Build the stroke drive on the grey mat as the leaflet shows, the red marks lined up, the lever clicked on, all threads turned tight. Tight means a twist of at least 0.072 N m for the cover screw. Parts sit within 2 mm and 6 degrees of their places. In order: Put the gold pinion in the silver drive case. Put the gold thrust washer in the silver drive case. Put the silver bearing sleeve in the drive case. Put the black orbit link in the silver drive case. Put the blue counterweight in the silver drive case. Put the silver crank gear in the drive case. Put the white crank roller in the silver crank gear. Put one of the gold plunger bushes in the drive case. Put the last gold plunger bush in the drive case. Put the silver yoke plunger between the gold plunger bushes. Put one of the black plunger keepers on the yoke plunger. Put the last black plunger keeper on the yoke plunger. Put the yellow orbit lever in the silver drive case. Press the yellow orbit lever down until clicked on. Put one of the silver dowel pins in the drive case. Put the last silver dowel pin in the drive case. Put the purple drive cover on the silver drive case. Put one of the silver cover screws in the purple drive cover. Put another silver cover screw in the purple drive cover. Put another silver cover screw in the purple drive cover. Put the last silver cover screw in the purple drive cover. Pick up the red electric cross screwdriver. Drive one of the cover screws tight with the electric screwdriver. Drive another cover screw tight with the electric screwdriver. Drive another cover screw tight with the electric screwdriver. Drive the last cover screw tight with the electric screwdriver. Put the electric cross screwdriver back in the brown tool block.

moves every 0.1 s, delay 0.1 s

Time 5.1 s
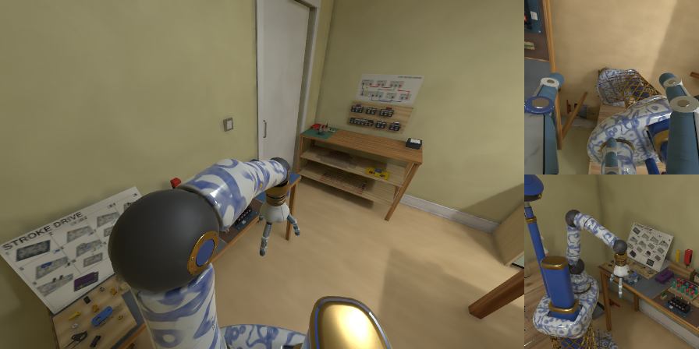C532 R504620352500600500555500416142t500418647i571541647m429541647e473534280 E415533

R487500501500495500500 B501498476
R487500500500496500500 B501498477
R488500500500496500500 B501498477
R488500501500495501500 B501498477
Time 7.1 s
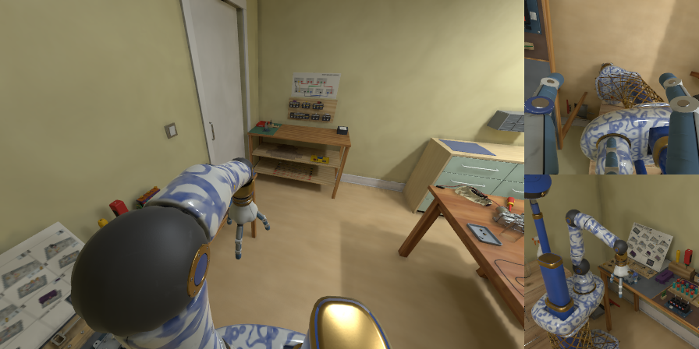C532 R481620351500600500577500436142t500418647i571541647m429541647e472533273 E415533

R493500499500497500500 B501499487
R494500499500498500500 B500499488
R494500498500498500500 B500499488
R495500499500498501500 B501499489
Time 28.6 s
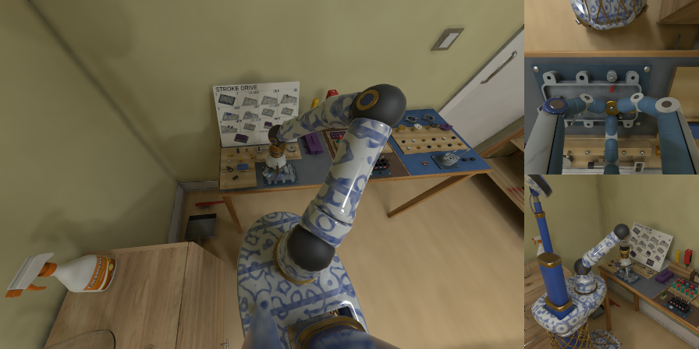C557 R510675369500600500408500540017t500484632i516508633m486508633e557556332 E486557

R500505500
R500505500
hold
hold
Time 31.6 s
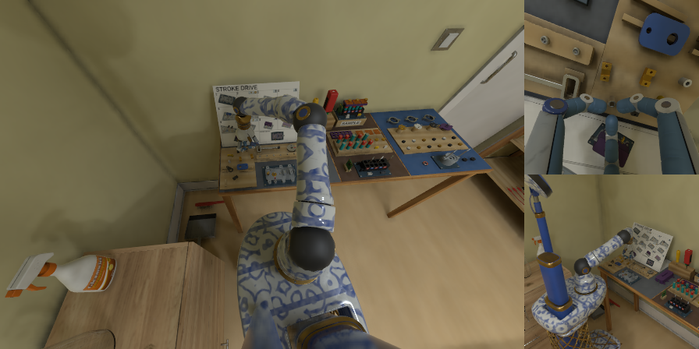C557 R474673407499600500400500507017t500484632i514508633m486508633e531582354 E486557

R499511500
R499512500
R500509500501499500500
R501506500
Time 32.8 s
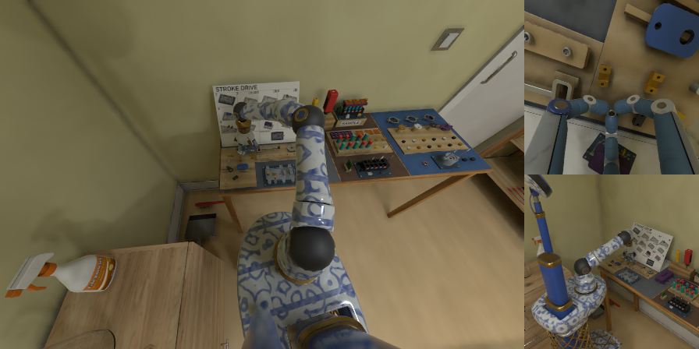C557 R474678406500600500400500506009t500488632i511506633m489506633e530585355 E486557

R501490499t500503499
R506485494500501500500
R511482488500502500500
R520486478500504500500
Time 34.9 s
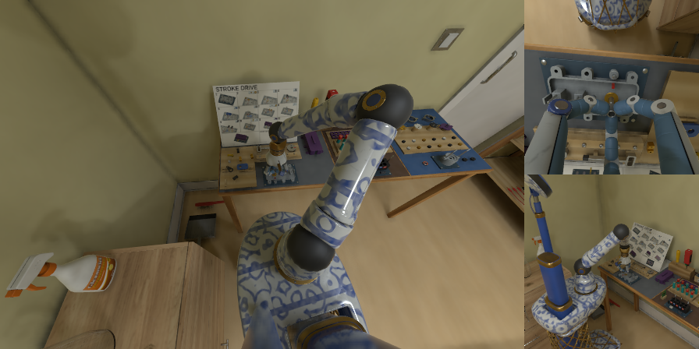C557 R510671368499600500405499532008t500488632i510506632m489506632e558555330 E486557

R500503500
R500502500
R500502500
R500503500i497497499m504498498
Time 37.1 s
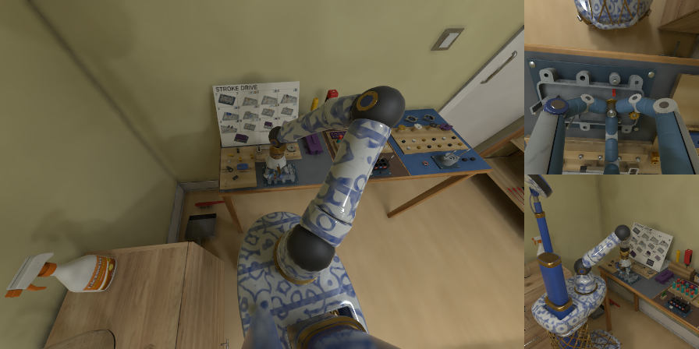C557 R510677369499600499405499532015t500484633i514508633m487508633e558558333 E486557

R495484499500502499500t500492500i507504499m493504499
R485481497500511500500e492489494
R473486495500525501500e481489499
R467493494500534500500m498501500e471490503
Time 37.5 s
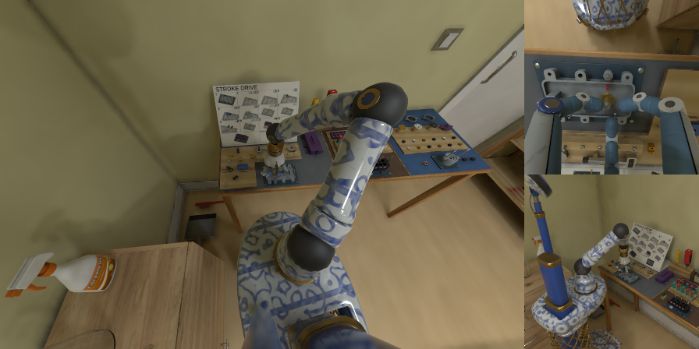C557 R507671368500600500408500540028t500478633i519510633m481511632e555554331 E486557

R466496495500538500500e468491504
R468498496500540500500e468492504
R471499497500540500500e470494503
R472499499500540500500e472496502
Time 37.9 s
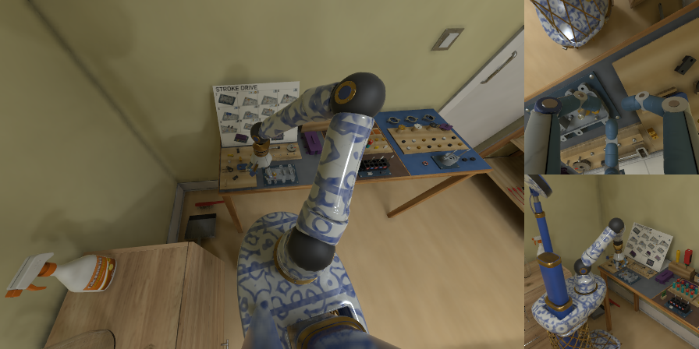C557 R493669365500600500443500582032t500476633i521512632m480512632e542550332 E486557

R473499501500540501500
R474499503500539501500
R474499505501539500500
R473500506501540500500
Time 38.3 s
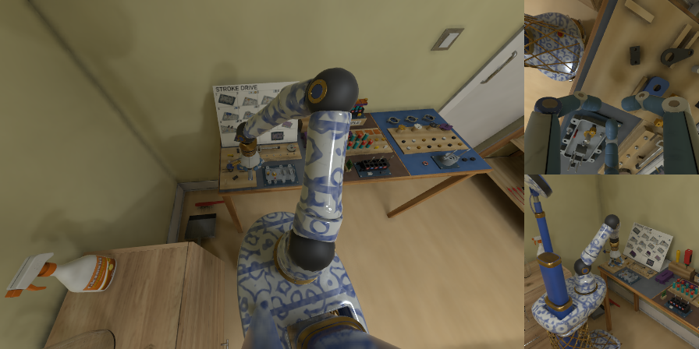C557 R480669366500600499501501600032t500476633i521512632m480512632e529549333 E486557

R472500508500540500500e475505504
R471500510500539500500
R469501512500538500500
R471504511501532501500
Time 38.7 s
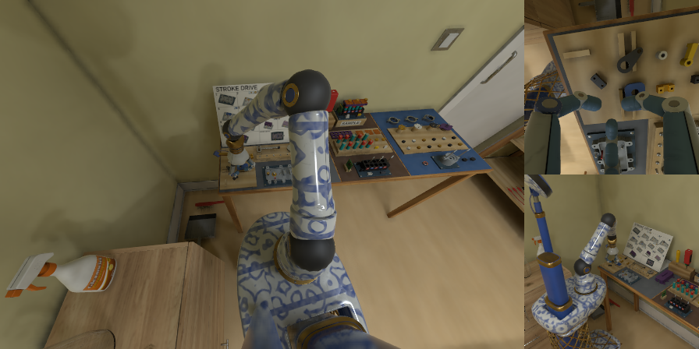C557 R468669369500600499558500581032t500476633i521512632m480512632e517551334 E486557

R479509508501521501500
R488509505500511500500
R495504502500504500500
hold
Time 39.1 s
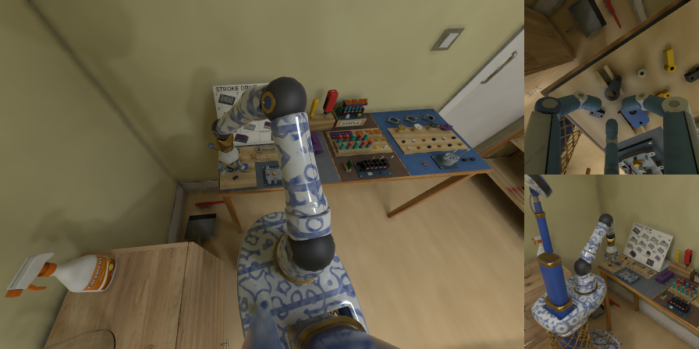C557 R458672373500600499583500556032t500476633i521512632m480512632e507555336 E486557

R500499500
hold
R500503500
R501508500501500500500
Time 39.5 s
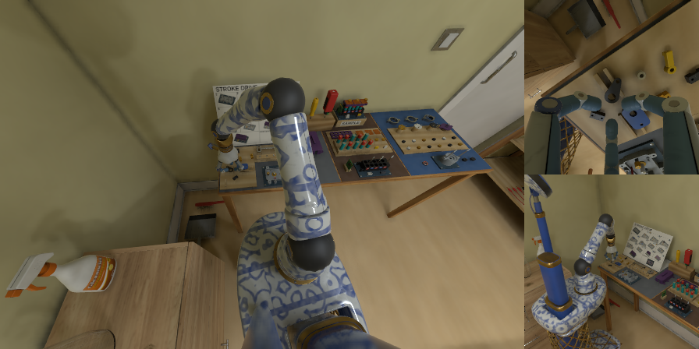C557 R458672373500600499583501556032t500476633i521512632m480512632e507555337 E486557

R501511500
R500511500
R500508500
R500504500
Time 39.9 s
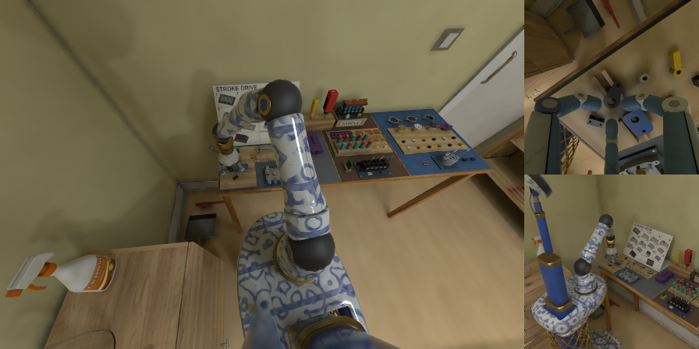C557 R458677373500600500583500556032t500476633i521512632m480512632e506557338 E486557

R500501500t500506500i496498500m504498500
hold
Ri496498500
Rt500499500i501500500m504498501
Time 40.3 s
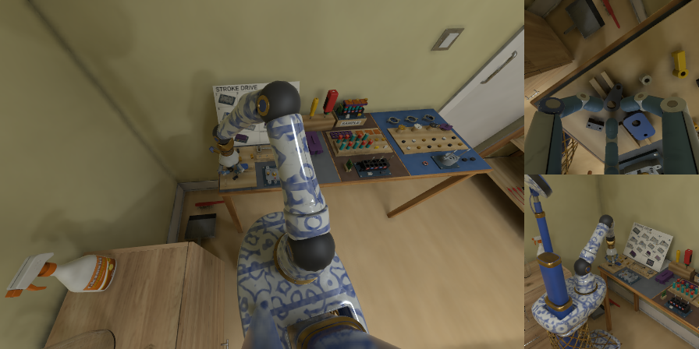C557 R458678373500600500583500556028t500479633i519511632m481511632e505558338 E486557

Ri500500499m504498500
Rm504497500
Rm504497500
Rm504497500
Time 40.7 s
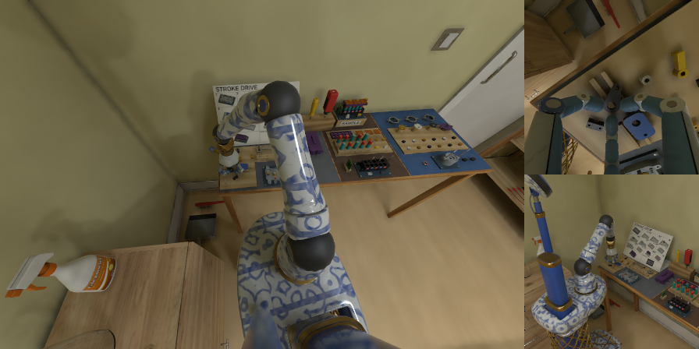C557 R458678373500600500583500556023t500479633i519511632m486508632e505558338 E486557

Rm504498500
Rm504497500
Rm504498500
Rm504497500
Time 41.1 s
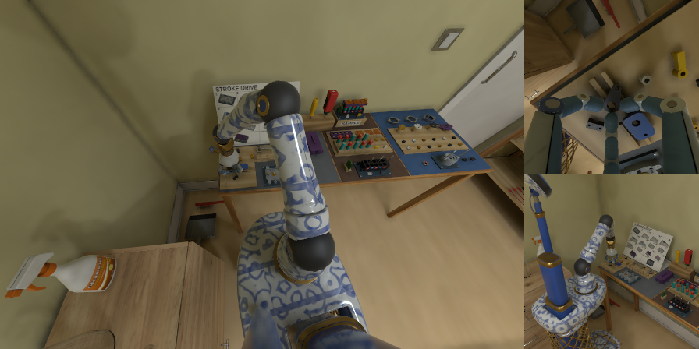C557 R458678373500600500583500556020t500479633i518511632m490506633e505558338 E486557

Rm505498500
Rt500502499i499499500m501499499
Rt500504498i497498498m502499497
Ri497498499m501500498
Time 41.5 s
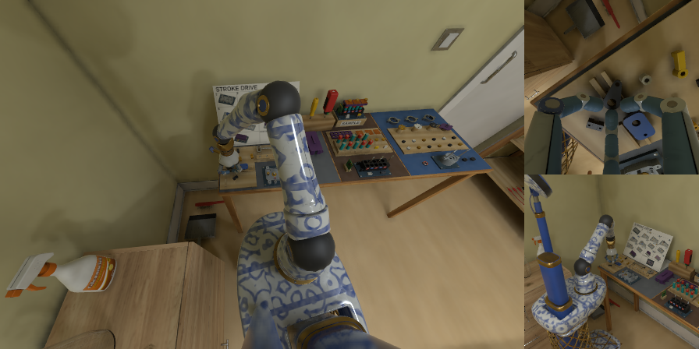C557 R458678373500600500583500556017t500479633i519511632m495503633e505558338 E486557

R501498500m501499499
R502493500t500503499
R507489499i496497498
R516487497500501500500t500503499m502499499e516489495
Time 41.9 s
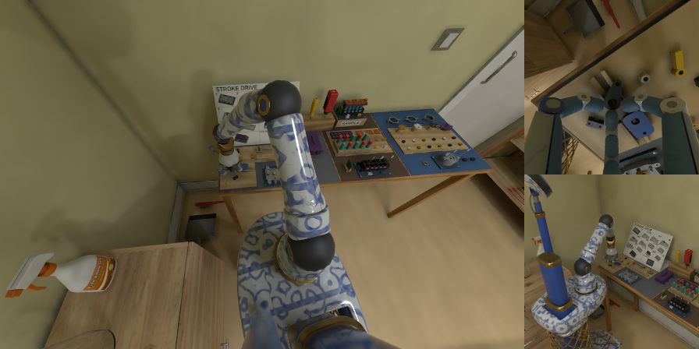C557 R458676373500600500583500556017t500480633i519512633m494503632e506557337 E486557

R529488496500502500500
R541491496500503500500i497496498
R550492494499504500500i497496497
R557492493499505500500t500504498i496496498m502499499
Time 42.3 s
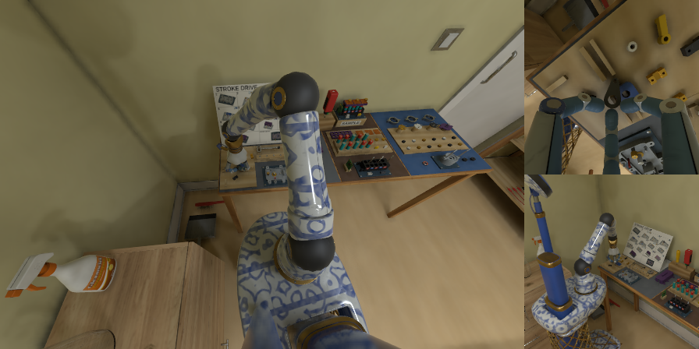C557 R470671372499600501585500553014t500481633i517512633m496502631e515551334 E486557

R560492493499506500500t500503499i497498499
R559492493499506499500t500501501i501500502m500500502e532486483
R554495494499505499500t500504501i498499502
R546499495500503499500t500504501i498499502
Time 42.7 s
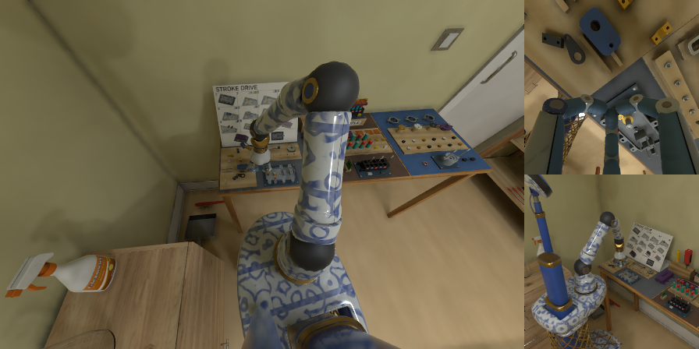C557 R496668369499600500589501546007t500485631i514508631m497502631e529543326 E486557

R533505496500502499500t500505501i496498501
R516508498t500505500i496498500
Rt500505500i496497500
R500501500t500505500i495497500
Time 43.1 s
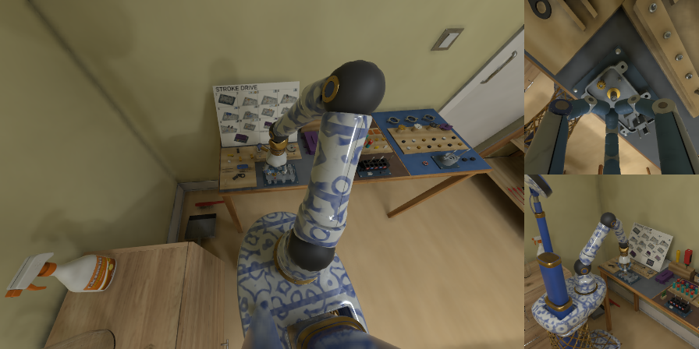C557 R510669368499600500590500543004t500489633i512507633m496502633e535542324 E486557

Rt500505500i495497500
R498496500t500496499i502501499m493503499
R492488501t500490499i507505499m489505499
R481485503501500498500t500484500i512507499m485508499
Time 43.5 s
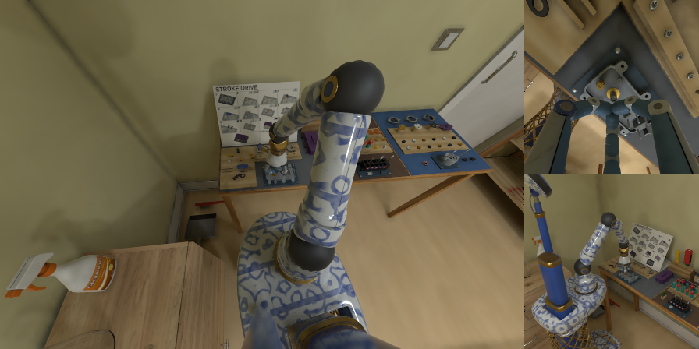C557 R511669367500600500590500543000t500492634i508505634m495504634e535542324 E486557

R464490505503501494500t500482500i515509500m483509500
R452496507503501492500t500483503i517509504m483510504
R449499507504500492500t500485507i517510510m483510510
R456503506504500493500t500484512i515509512m485509512
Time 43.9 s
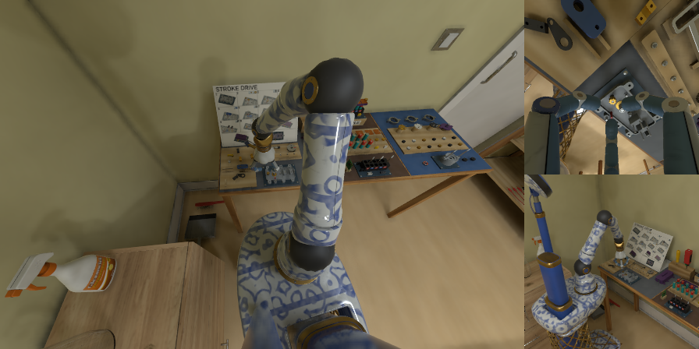C557 R497665370507600503590492542039t500472634i523513633m477513633e524541324 E486557

R469509504502500495500t500486510i513508510m487508510e475513512
R482511503501500497500e486511511
R493507501m496502502
hold
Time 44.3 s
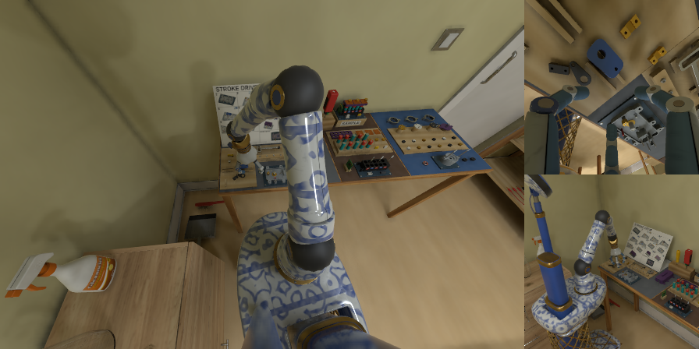C557 R483667371515599506589483542075t500455645i539523645m461523645e512546328 E486557

Rt500498500
hold
hold
R499503500502500496500
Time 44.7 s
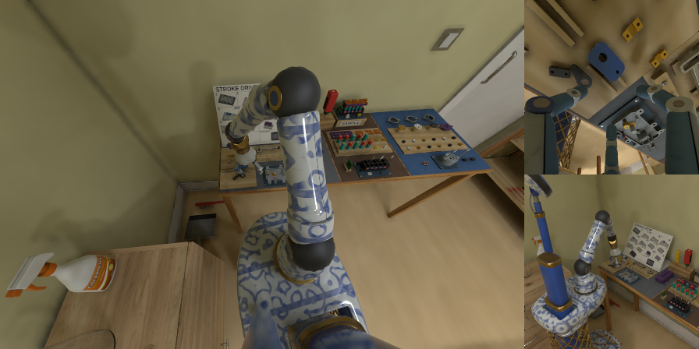C557 R482668371516599507589483542080t500453646i542524647m458524646e511546328 E486557

R498508501504501493500
R498510501504501494500
R500510500
R500507499
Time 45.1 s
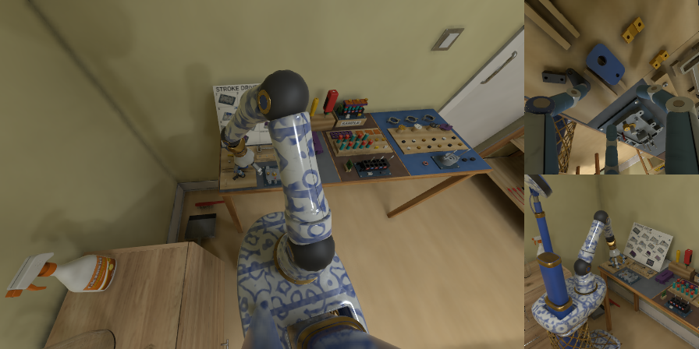C557 R482671372522597510588476540080t500452647i542524647m458524646e506548329 E486557

hold
R500502500
R501501500
R503501499t500498500
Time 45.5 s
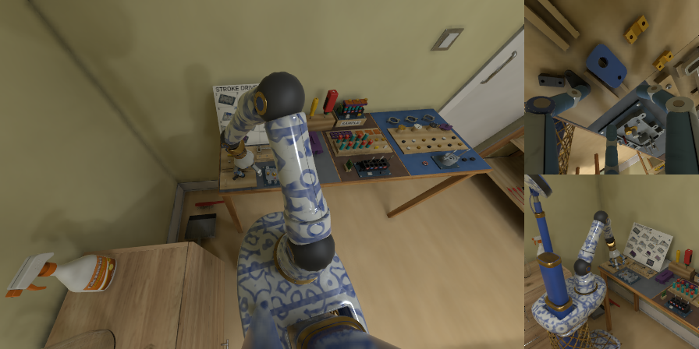C557 R481673372523597511588475540079t500453646i542524647m458524646e505549329 E486557

R504501497
R507501495t500498500
R509501493
R511501492
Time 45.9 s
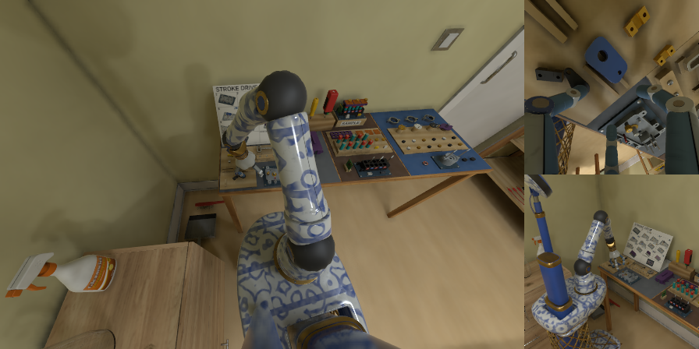C557 R483673370523597511588475540080t500452646i542524647m458524646e505548329 E486557

R512501491t500499501
R512501492
R512501492
R512502492
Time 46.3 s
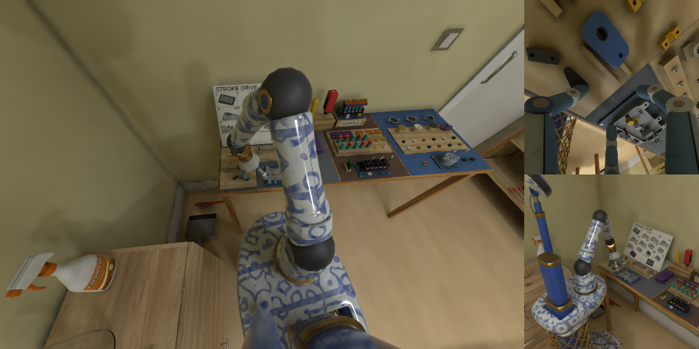C557 R488673367522597511588475540081t500451647i542524647m458524646e507546327 E486557

R510502493t500496500i503501500m497502500
R507501496t500495500i503502500
R504499498499499499500t500494500i503502500m497502500
R501492499499497500500
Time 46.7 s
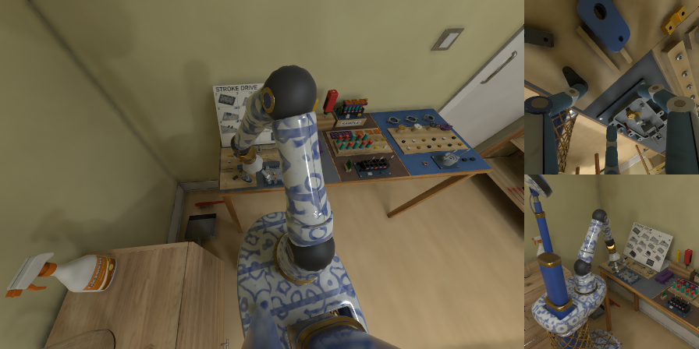C557 R491673365522597511588475540085t500449647i544525647m456525647e508544325 E486557

R499486499498495501500
R495490497495487504500t500501500
R490499495492479507500t500502500
R489506494491476508500e523505511
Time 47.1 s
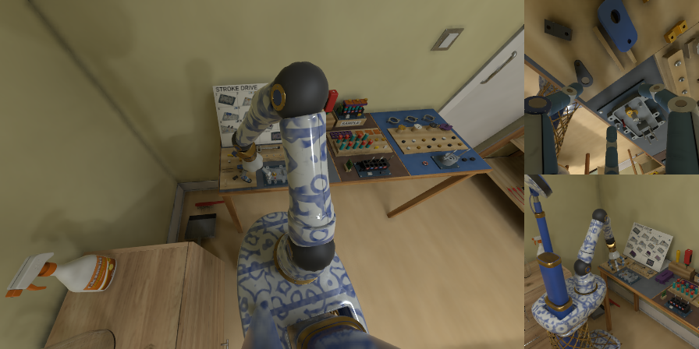C557 R490669364518598509584480550089t500446647i545526647m455526646e512542323 E486557

R489509494492475509500
R489510494494478509500t500501500
R490510494496482508500t500503500i498498500m502498500
R494506497498490505500t500508500i493496499m507496499
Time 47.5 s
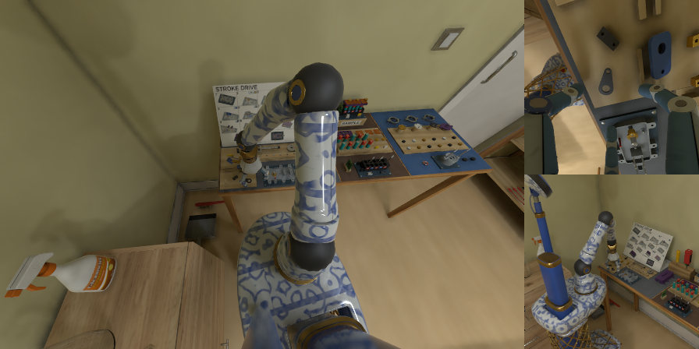C557 R484673360503600501560497580088t500448647i545526647m455526646e521545328 E486557

Rt500512496i490494495m510494495
Rt500512492i490494492m511494492
Rt500511489i489494488m511494488
Rt500512489i490494490m511494490
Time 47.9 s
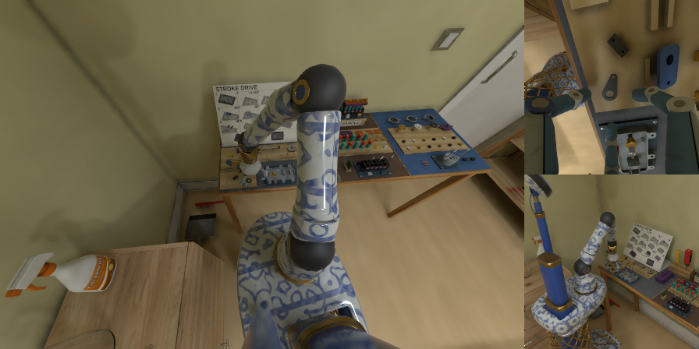C557 R483674360499600500555500584062t500461641i534519641m467519641e523546330 E486557

Rt500510493i490494494m510494494
Ri492495498m508495498
Rt500503499i497498499m503498499
Rt500503500i497498500m503499500
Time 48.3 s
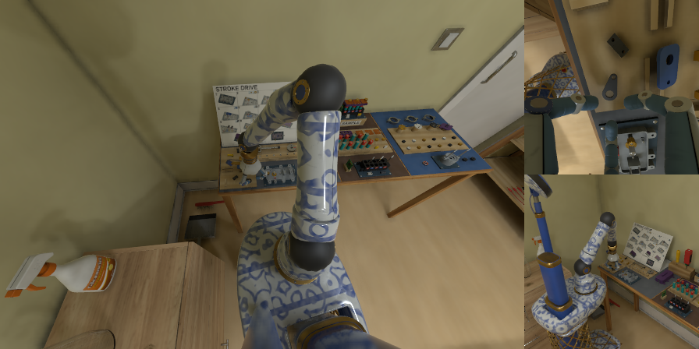C557 R483674360499600500555500584039t500472633i524513633m477513633e523546330 E486557

Rt500499502i498499499m502499499
Rt500502499i490494495m510494495
Rt500503500i499500500m500499500
Rt500507496i494497497m505497497
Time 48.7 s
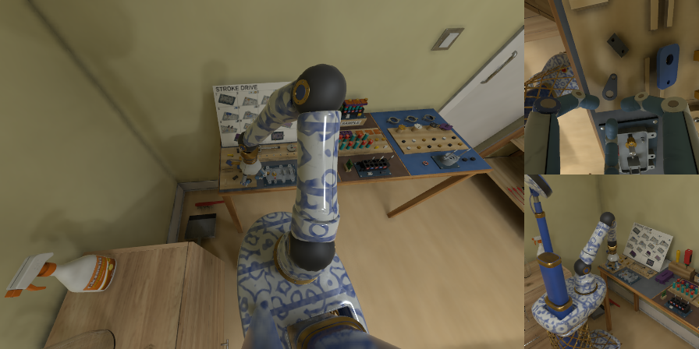C557 R483674360499600500555500583032t500473634i520511632m481511632e523546330 E486557

Rt500502500i504503502m496503502
hold
Ri504502502
R500500500499499500500
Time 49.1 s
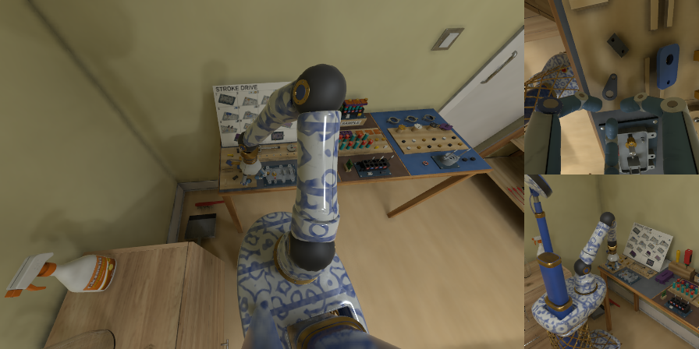C557 R483674360499600500555500583028t500477632i518511631m482511631e523546330 E486557

R498505499499494500500
R496510498500490500500
R497511498500493500500
R498510499500497500500
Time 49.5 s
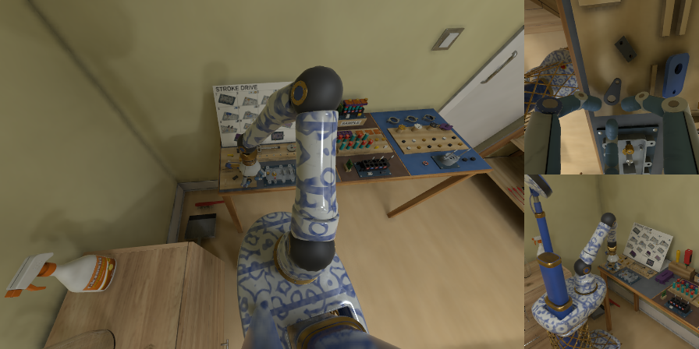C557 R482676360499600499548501588031t500476633i520512632m480512632e522548332 E486557

R499507500
Rt500504500i498499500m502499500
R501501500t500506500i497498501m504498501
Ri497498501
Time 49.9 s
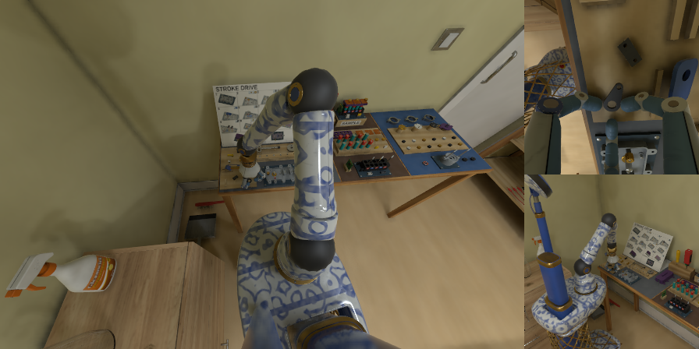C557 R482679359499600499546501589030t500477633i520511632m480512632e521549333 E486557

Rt500504500i497498501m504497500
Rt500498500i497498502m504497500
Rm504497500
Ri497498501m504497500
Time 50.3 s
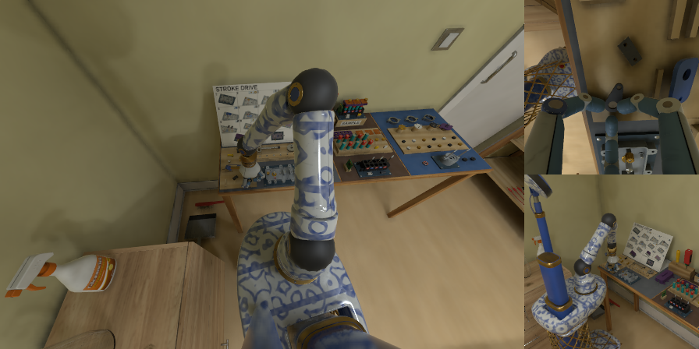C557 R482679359499600499546501589020t500481633i515509631m485509633e521549333 E486557

Ri497498501m505497500
Ri497498501m505497500
Ri497498501m505497500
Ri497498501m501500499
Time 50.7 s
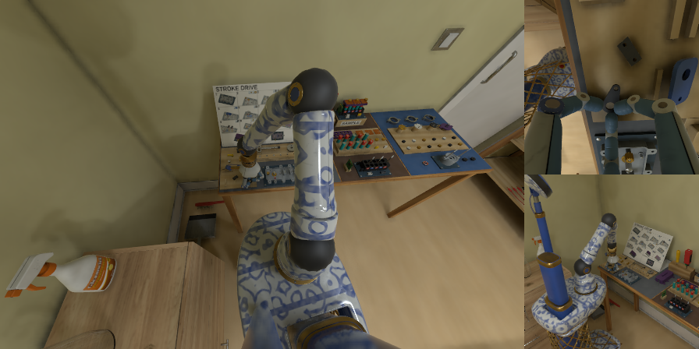C557 R482679360499600500546501589014t500479633i511506632m490506633e521549333 E486557

Ri497498501
Ri497499501m499501499
Ri497499501
Ri497499501
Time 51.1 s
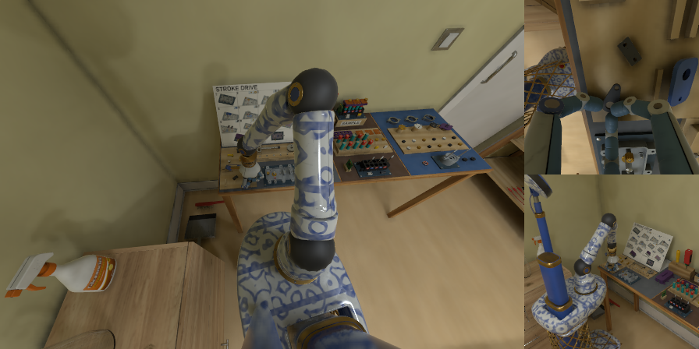C557 R482679359499600499546501589011t500479633i506503631m490506632e521549333 E486557

Rt500504499i499500500m502499499
Rt500506498i498499498m505497497
hold
R500499500
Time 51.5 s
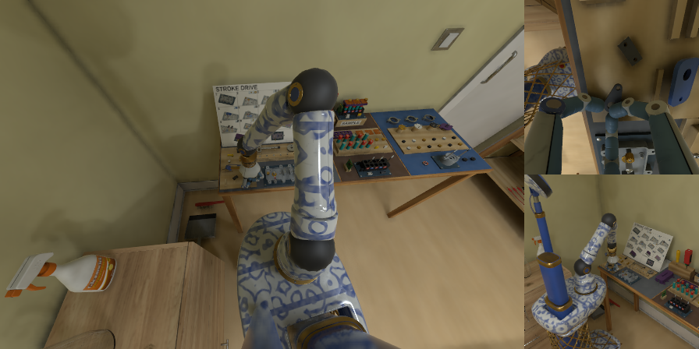C557 R482679359499600499546501589008t500481633i504503631m490506632e521549334 E486557

R500495500i499500500m503499499
R501491500
R505485501500503500500
R511480503500508500500t500504501i499500502m503498501
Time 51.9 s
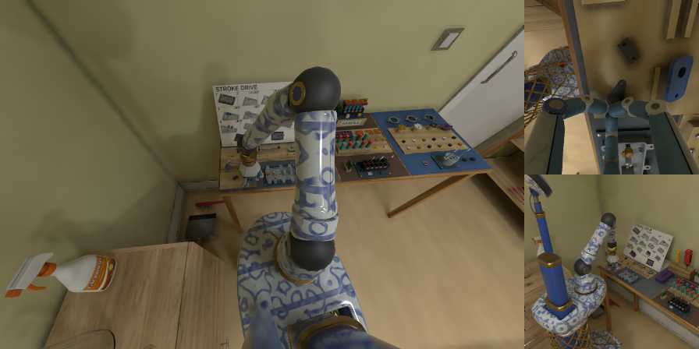C557 R482676359500600499546501589004t500484631i505502631m492504632e522548332 E486557

R522480506500516500500e517488486
R534484509500524500500t500504501m504498500e520489486
R541488510500529500500t500504501m504498499
R543492511500531500500t500505501
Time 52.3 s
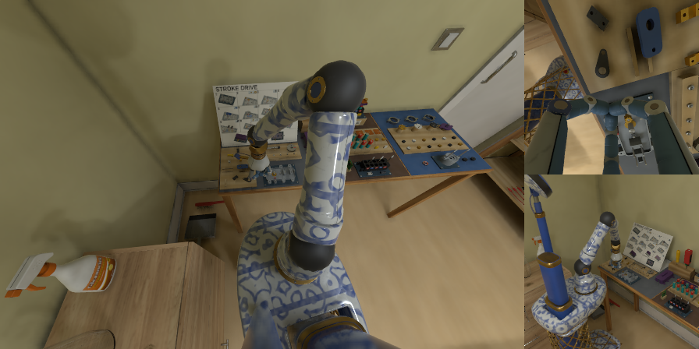C557 R494668363499600500570501572001t500488632i506501633m493504634e529543326 E486557

R528496507500520500500t500505500
R510499503t500506499
Rt500503497i495498497m505497496
R500500500500500500500t500503497m506497495
